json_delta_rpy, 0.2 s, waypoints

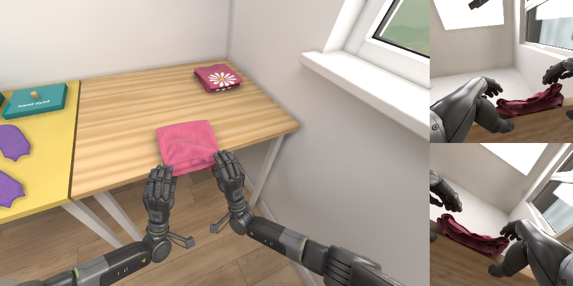R 524 -98 -8, 90 35 26, -24 -10 97, 73, tips 15 3 124, 21 91 125, 4 91 125, -13 92 122, -28 93 108. L 495 41 -5, 91 -33 26, 24 -9 -97, 70, tips 15 -5 125, 21 -89 126, 4 -89 125, -12 -91 122, -27 -89 109. Base. Camera 163 -16 479, 67 -14 -73, -18 -98 3

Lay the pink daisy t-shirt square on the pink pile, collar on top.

{"right": {"position": {"x": -2.5, "y": -0.1, "z": 13.1}, "rotation": {"roll": -0.3, "pitch": 0.3, "yaw": -0.1}, "thumb": {"thumb_x": 0.0, "thumb_y": 1.0, "thumb_z": 0.0}, "index": {"index_x": 0.0, "index_y": 0.2, "index_z": 0.0}, "middle": {"middle_x": 0.3, "middle_y": -0.9, "middle_z": 0.0}, "ring": {"ring_x": 0.0, "ring_y": -0.2, "ring_z": 0.0}, "little": {"little_x": 0.0, "little_y": -0.1, "little_z": 0.2}}, "left": {"position": {"x": -0.3, "y": -3.1, "z": 11.5}, "rotation": {"roll": 0.1, "pitch": 0.2, "yaw": 0.1}, "thumb": {"thumb_x": 0.2, "thumb_y": 0.3, "thumb_z": 0.0}, "index": {"index_x": 0.0, "index_y": -0.2, "index_z": 0.0}, "middle": {"middle_x": 0.0, "middle_y": -1.0, "middle_z": 0.0}, "ring": {"ring_x": -0.1, "ring_y": -0.1, "ring_z": 0.0}, "little": {"little_x": -0.6, "little_y": -3.7, "little_z": -1.1}}, "base": {"forward": 0.5, "left": 0.1, "turn_left": 0.0}}
